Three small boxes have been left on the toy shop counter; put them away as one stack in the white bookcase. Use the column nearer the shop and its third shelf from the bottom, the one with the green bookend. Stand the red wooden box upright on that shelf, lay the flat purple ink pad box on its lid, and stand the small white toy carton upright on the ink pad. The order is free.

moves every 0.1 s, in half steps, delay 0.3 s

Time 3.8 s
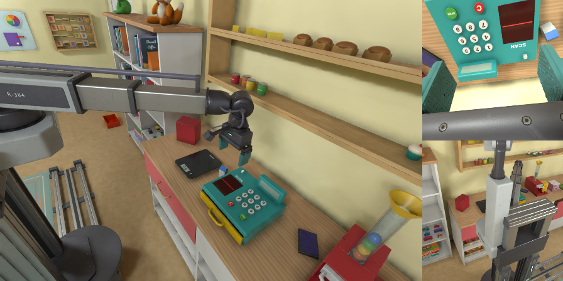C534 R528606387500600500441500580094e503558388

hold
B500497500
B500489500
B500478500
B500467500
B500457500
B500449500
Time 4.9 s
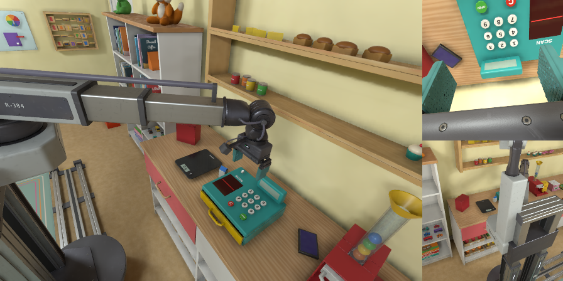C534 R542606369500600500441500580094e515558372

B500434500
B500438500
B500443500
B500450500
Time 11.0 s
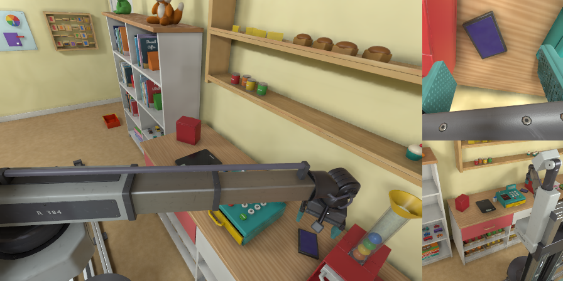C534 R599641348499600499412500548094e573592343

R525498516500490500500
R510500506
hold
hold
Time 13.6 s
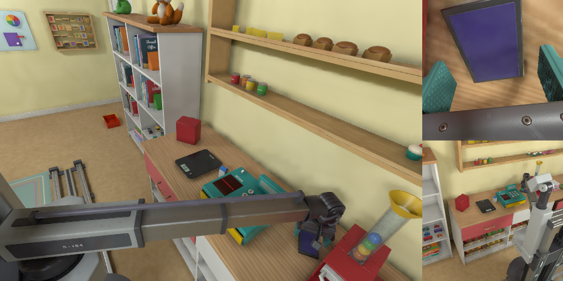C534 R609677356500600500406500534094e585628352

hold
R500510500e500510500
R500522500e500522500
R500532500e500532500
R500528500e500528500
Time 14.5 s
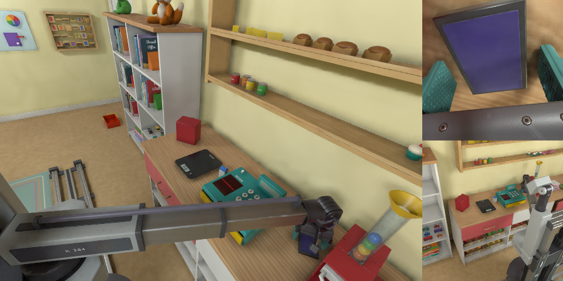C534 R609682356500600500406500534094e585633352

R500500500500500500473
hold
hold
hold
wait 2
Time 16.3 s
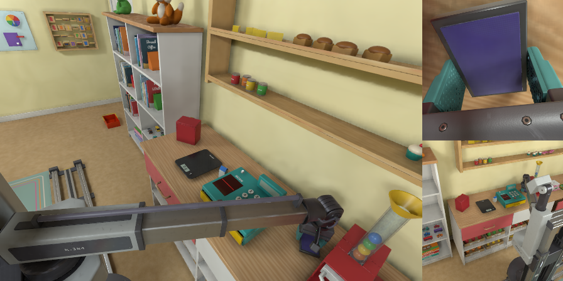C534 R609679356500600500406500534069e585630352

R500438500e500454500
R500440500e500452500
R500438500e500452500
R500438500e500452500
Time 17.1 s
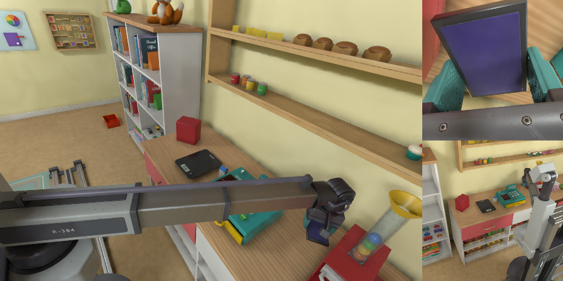C534 R609660356500600500406500534069e585610352

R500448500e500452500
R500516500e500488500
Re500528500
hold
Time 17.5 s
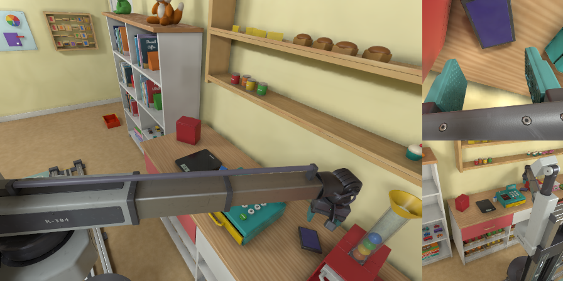C534 R609648356500600500406500534067e585600352

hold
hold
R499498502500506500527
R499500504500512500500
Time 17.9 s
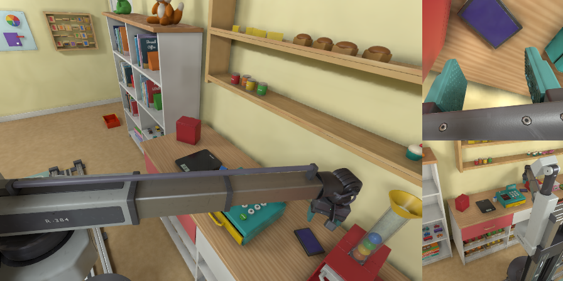C534 R609650356500600500406500534067e585602352

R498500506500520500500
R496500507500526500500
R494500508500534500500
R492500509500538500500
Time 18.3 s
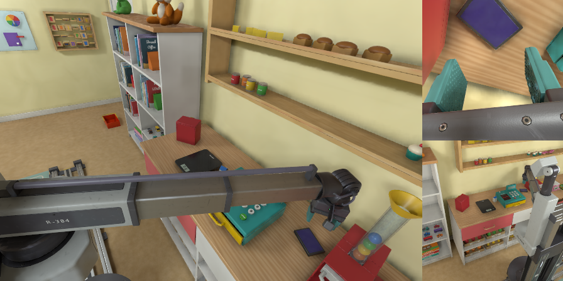C534 R609651356500600500407500537067e584602352

R494500510500538500500
R495500509500538500500
R495500509500540500500
R496500507500540500500
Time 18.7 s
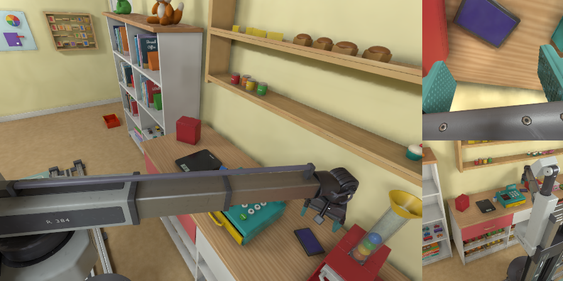C534 R608650358500600500418500558094e583602353

R496500507500540500500
R496500505500540500500
R496500505500540500500
R498500506500540500500
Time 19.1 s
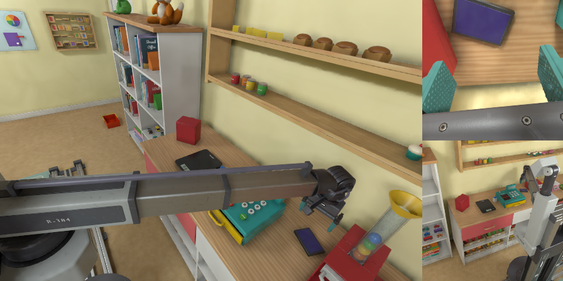C534 R607650359500600500434500576094e582602355

R499500504500540500500
R497500503500540500500
R499500502501538498500
R499500502501538498500
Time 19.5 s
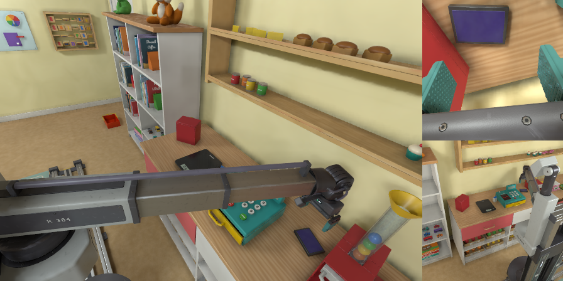C534 R606650361500600500462500592094e582602356

R499500502500540500500
R499500502500540500500
R500500500500540500500
R501500498500540500500
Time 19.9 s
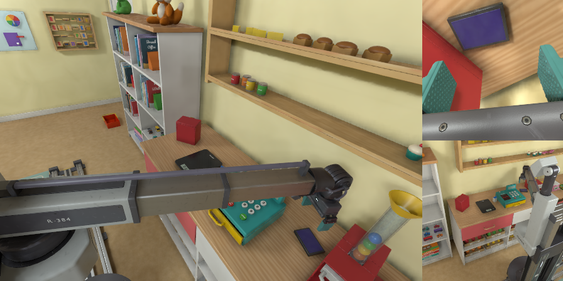C534 R606650361500600500489500599094e581602356

R501500498500540500500
R501500498500538500500
R501500496500538500500
R502500494500540500500
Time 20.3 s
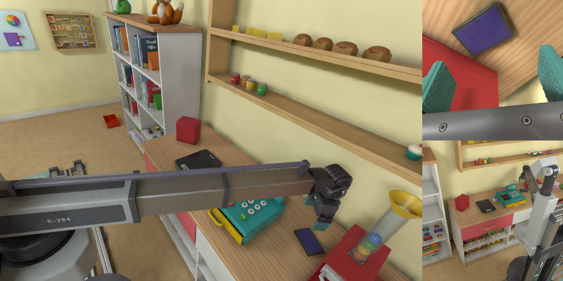C534 R606650361500600500518500598094e581602357

R504500495500540500500
R504500495500540500500
R502500494500540500500
R504500493500540500500
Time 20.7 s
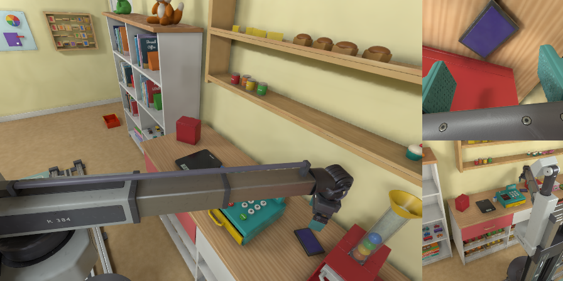C534 R606650360500600500544500590094e582602356

R504500493500538500500
R505500491500538500500
R505500491501540498500
R506500490501540498500
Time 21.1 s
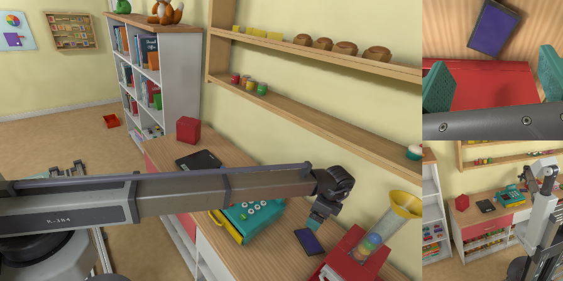C534 R607650359500600499568500573094e582602355

R506500490500540500500
R506500490500538500500
R505500491500534500500
R505500491500530500500
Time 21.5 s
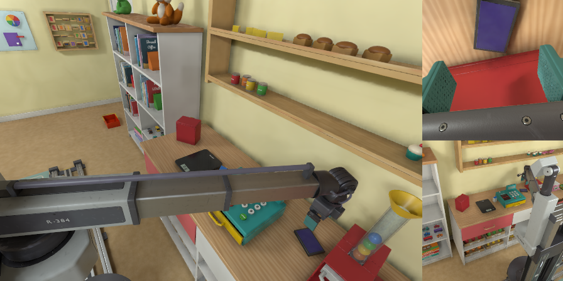C534 R608650358500600500585500552094e583602353

R505500494500524500500
R504500495500516500500
R501500498500508500500
hold
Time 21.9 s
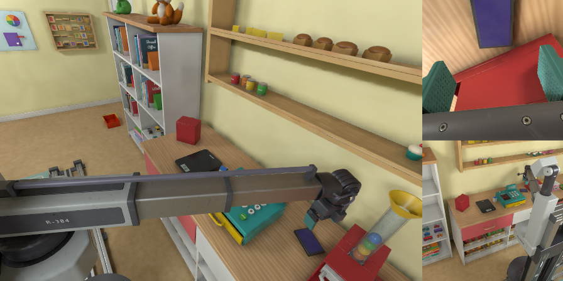C534 R609650356500600500595500532094e584602352

R500500500
hold
hold
R500504500
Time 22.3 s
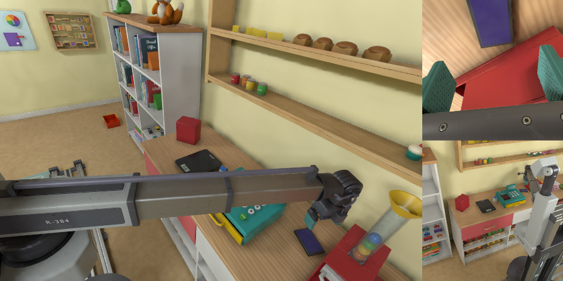C534 R610650355500600500598500522094e585602351

R500514500e501514498
R500530500e501530498
R500546500e501542498
R500560500e501548498
R500562500e501548498
R500560500e501548498
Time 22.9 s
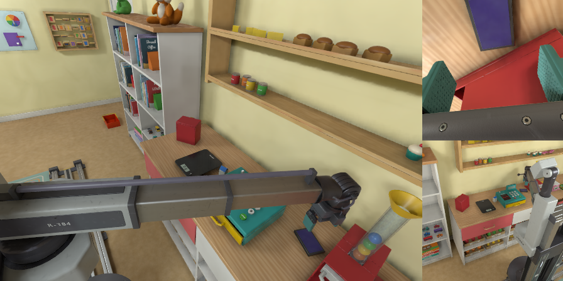C534 R610654355500600500598500522094e585604351

R500560500e501548498
R500560500e501546498
R500560500e500546500
R500558500e500548500
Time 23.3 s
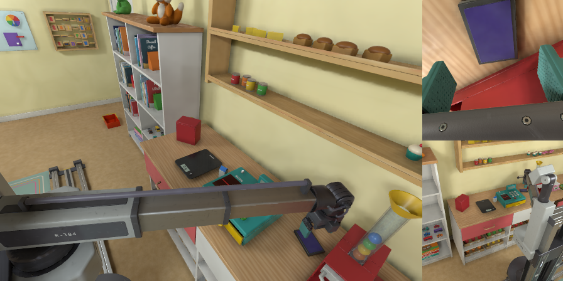C534 R610665355500600500598500522094e585615351

R500548500e500548500
R500532500e501532498
hold
hold
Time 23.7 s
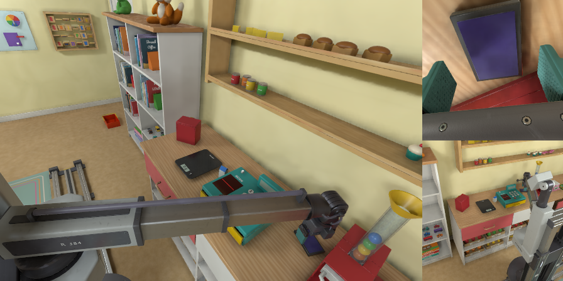C534 R610673355500600500598500522094e585624351

hold
hold
hold
R500504500
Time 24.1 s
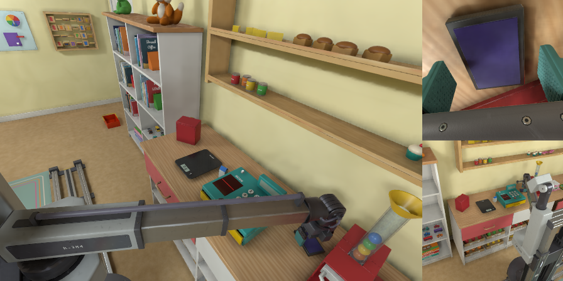C534 R610677355500600500598500522094e585629351

R500516500e500516500
R500526500e500526500
R500530500e500528500
R500518500
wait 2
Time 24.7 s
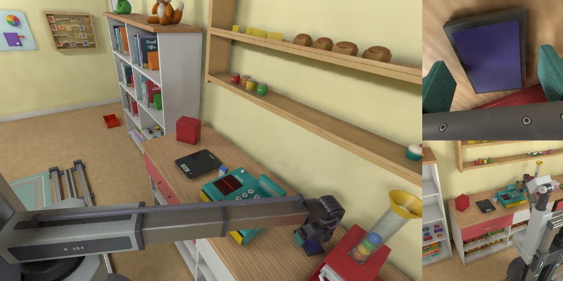C534 R610679355500600500598500522094e585631351

hold
hold
R500502500500500500473
hold
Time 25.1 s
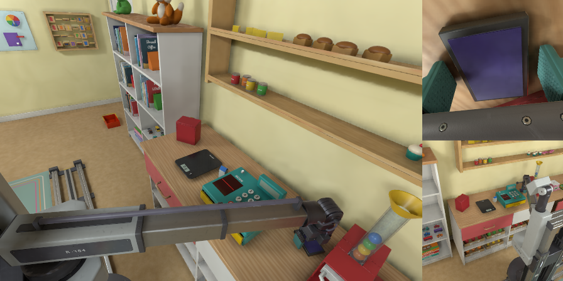C534 R610682355500600500598500522094e585633351

hold
hold
hold
hold
hold
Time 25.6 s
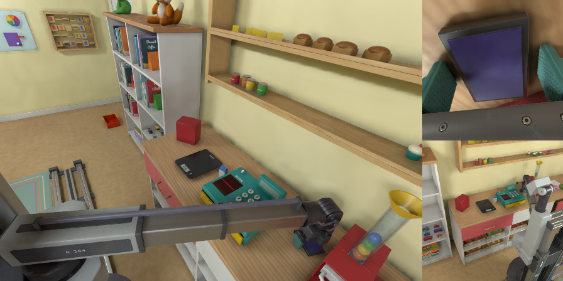C534 R610682355500600500598500522091e585634351

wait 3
R500498500
R500490500e500490500
R500476500e500478500
R500462500e500464500
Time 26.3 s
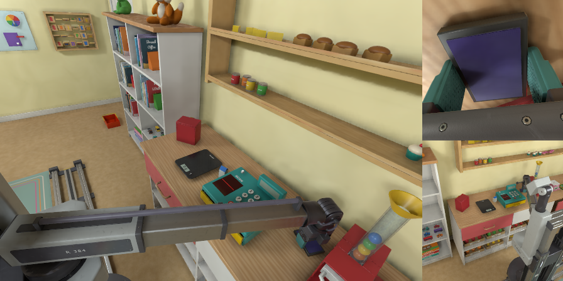C534 R610682355500600500598500522069e585633351

R500450500e500456500
R500440500e500452500
R500438500e500452500
R500438500e500452500
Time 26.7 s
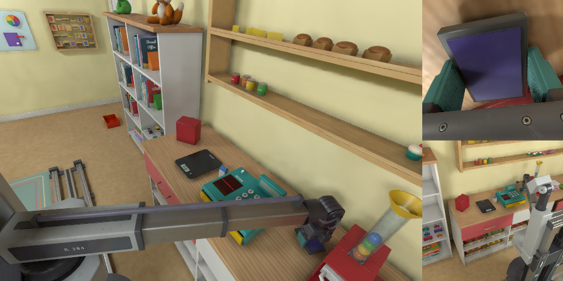C534 R610678355500600500598500522069e585629351

R500440500e500452500
R500438500e500454500
R500438500e500452500
R500440500e500452500
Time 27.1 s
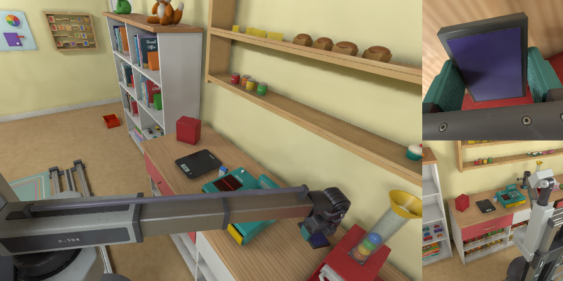C534 R610668355500600500598500522069e585619351

R500438500e500452500
R500438500e500452500
R500438500e500452500
R500442500e500454500
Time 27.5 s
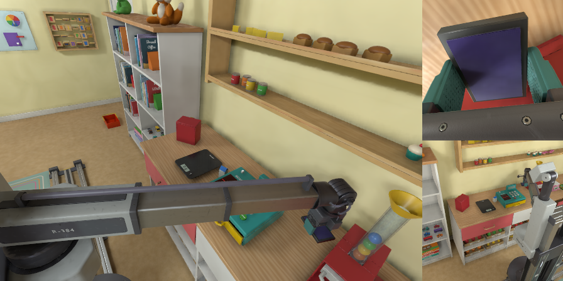C534 R610658355500600500598500522069e585609351

R500448500e500454500
R500462500e500464500
hold
hold
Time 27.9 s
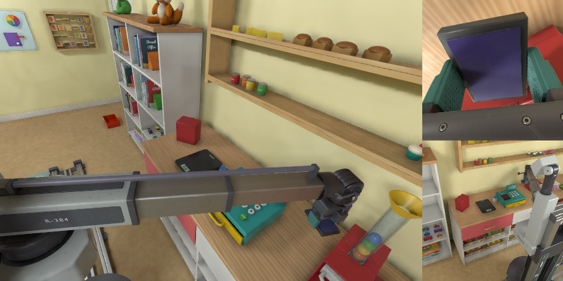C534 R610649355500600500598500522069e585599351

hold
R483500499
R464498499500496500500
R442498500500492500500
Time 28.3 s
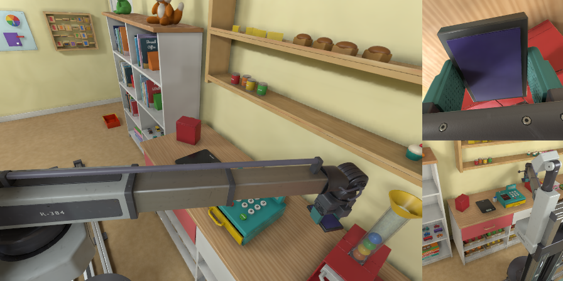C534 R610643355500600500598500522069e585594351

R425500505500490500500
R406500515500488500500
R396500524500486500500
R392500537500484500500
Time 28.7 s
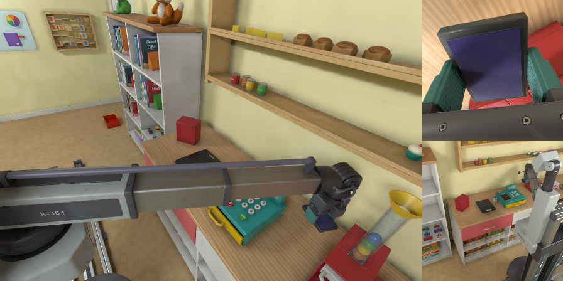C534 R604643355500600500597500524069e579594351

R396500545499484502500
R400500556500484503500
R406500562502484501500
R411500571500484500500
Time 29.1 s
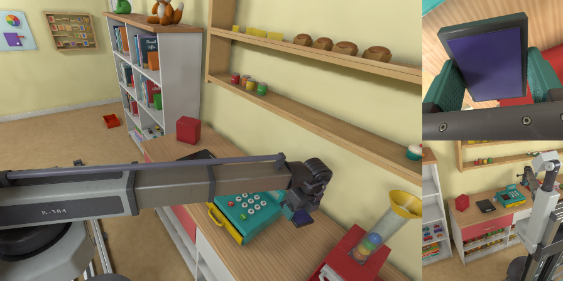C534 R586643358501600500595499532069e559594354

R415500578500484500500
R420500585500484500500
R425500586502484501500
R429500589502486501500
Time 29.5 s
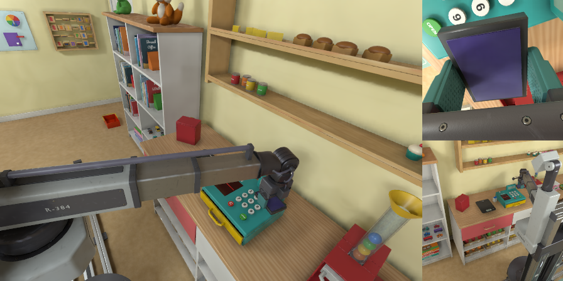C534 R564643372501600500590500544069e540594364

R432500592502486501500
R437500596500486500500
R440500599500484500500
R443500601500484500500
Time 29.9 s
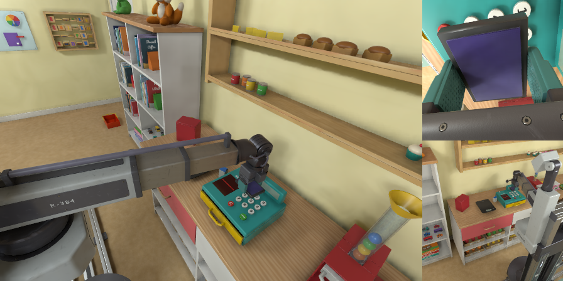C534 R548643389500600500585500553069e525594379

R446500601502486501500
R447500602502486501500
R447500602502486501500
R449500603500486500500
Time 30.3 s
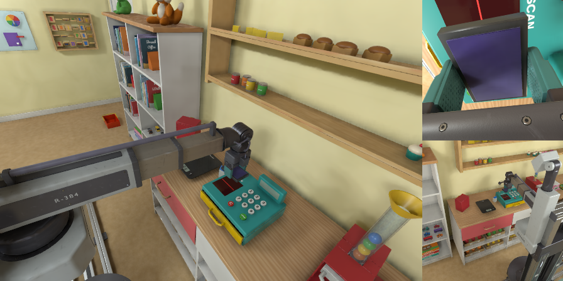C534 R536643408501600499578500562069e514594395

R449500603500486500500
R449500603502486501500
R447500602502486501500
R447500602502486501500
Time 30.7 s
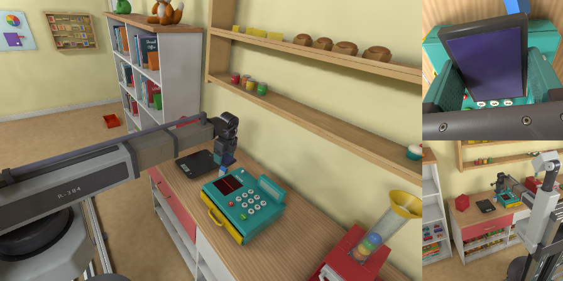C534 R525643429501600500572500570069e506594413

R450500602500486500500
R449500603500486500500
R450500602500486500500
R447500602502486501500
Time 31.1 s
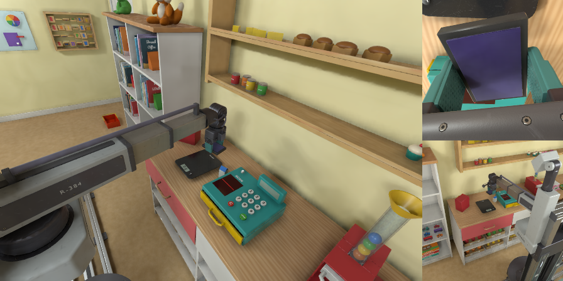C534 R514643450500600500565500576069e498594431

R449500601502486501500
R449500601502486501500
R449500603501486498500
R449500603501486498500
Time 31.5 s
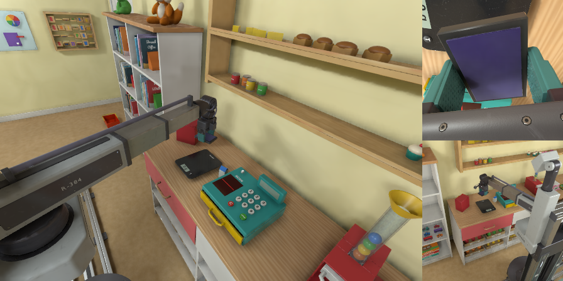C534 R504643471500600499557500582069e490594451

R447500602502486501500
R449500601502486501500
R450500599500486500500
R454500592500488500500
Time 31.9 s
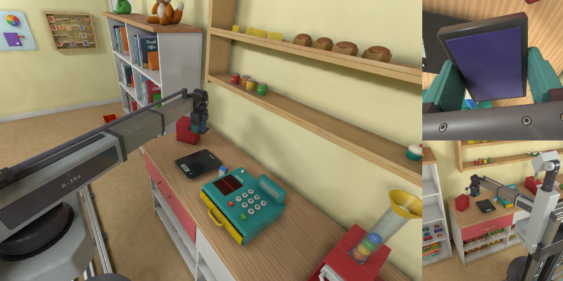C534 R493643492501600500548500588069e481594470

R460500578500490500500
R471500559502492501500
R478500542502494501500
R489500522
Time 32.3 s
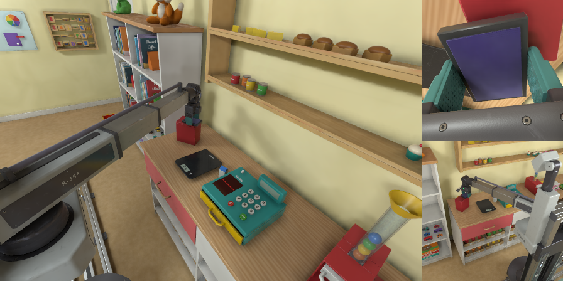C534 R483643511500600499540500592069e473594489

hold
hold
hold
R500504500
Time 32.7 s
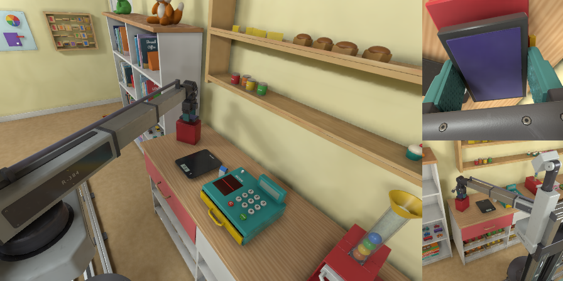C534 R478643521500600500536500593069e469594498

R500514500e500514500
R500522500e500524500
R500522500e500522500
hold
hold
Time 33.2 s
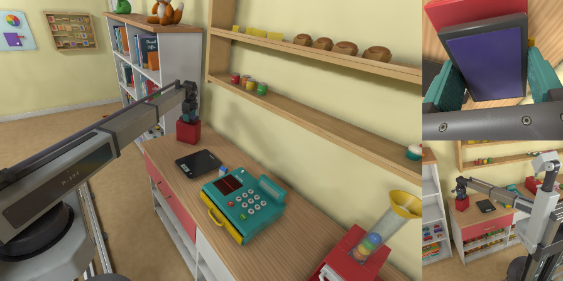C534 R478644521500600500536500593069e469595498

hold
R500500500500500500525
hold
hold
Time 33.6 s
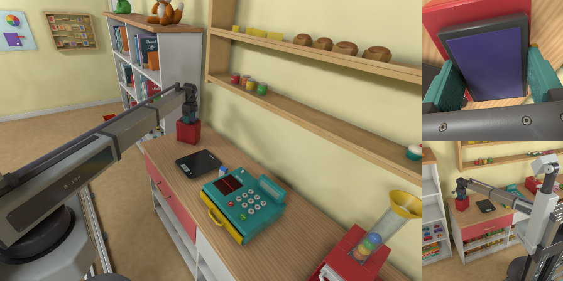C534 R478647521500600500536500593069e469598498

hold
hold
hold
hold
hold
